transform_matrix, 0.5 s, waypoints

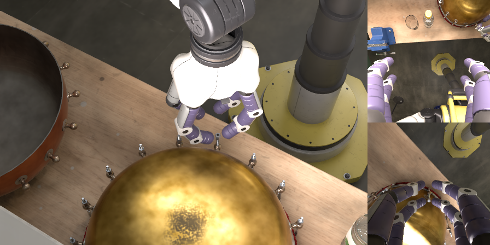R 664 1 124, 0 0 -100, -78 63 0, 18, tips 30 -22 235, 29 21 235, -29 21 234, -29 -21 234. L 492 353 399, 0 0 -100, 0 -100 0, 202, tips 29 117 235, 29 -117 235, -29 -117 235, -29 117 235. Camera 1131 300 1101, -38 -31 -87, -58 81 -3
right matrix: -0.631 -0.776 0.001 0.664 -0.776 0.631 0.001 0.001 -0.001 0.000 -1.000 0.124; gripper: 0.018; thumb: 0.030 -0.022 0.235; index: 0.029 0.021 0.235; middle: -0.029 0.021 0.234; ring: -0.029 -0.021 0.234
left matrix: 1.000 0.001 0.000 0.492 0.001 -1.000 0.000 0.353 0.000 0.000 -1.000 0.399; gripper: 0.202; thumb: 0.029 0.117 0.235; index: 0.029 -0.117 0.235; middle: -0.029 -0.117 0.235; ring: -0.029 0.117 0.235

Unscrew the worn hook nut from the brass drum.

right matrix: -0.773 -0.635 0.001 0.660 -0.635 0.773 0.000 0.005 -0.001 0.000 -1.000 0.123; gripper: 0.020; thumb: 0.030 -0.023 0.235; index: 0.029 0.023 0.235; middle: -0.029 0.024 0.235; ring: -0.029 -0.024 0.234
left matrix: 1.000 0.001 0.000 0.492 0.001 -1.000 0.000 0.353 0.000 0.000 -1.000 0.400
